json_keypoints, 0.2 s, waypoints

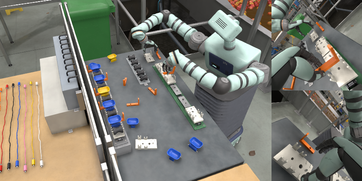R 357 -461 926, 0 0 -100, -93 37 0, 69, tips 13 -2 104, 17 80 105, 3 80 105. L 453 -173 957, 1 1 -100, 22 98 1, 9, tips 13 -30 104, 18 -51 105, 4 -51 105. Base. Camera 1312 670 1904, -43 -59 -68, -80 60 -2
{"right": {"points": [357.2, -460.7, 1045.7, 398.2, -477.3, 925.6, 315.6, -444.4, 925.8], "thumb": [12.7, -1.5, 103.9], "index": [17.5, 80.1, 105.2], "middle": [3.2, 80.0, 104.8]}, "left": {"points": [452.7, -174.2, 1076.6, 456.5, -159.4, 956.7, 450.2, -187.5, 956.5], "thumb": [13.1, -29.7, 104.4], "index": [18.1, -50.9, 105.4], "middle": [3.6, -51.3, 104.7]}, "base": [0.0, 0.0, 0.000]}

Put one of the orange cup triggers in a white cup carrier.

{"right": {"points": [357.1, -460.6, 1045.8, 398.3, -477.2, 925.7, 315.4, -444.2, 925.9], "thumb": [12.7, -1.7, 103.9], "index": [17.5, 79.9, 105.3], "middle": [3.2, 79.8, 104.8]}, "left": {"points": [420.8, -208.3, 1070.0, 424.1, -197.8, 950.1, 418.5, -217.0, 949.9], "thumb": [14.8, -47.6, 97.2], "index": [17.2, -39.0, 101.2], "middle": [4.1, -46.1, 102.6]}}
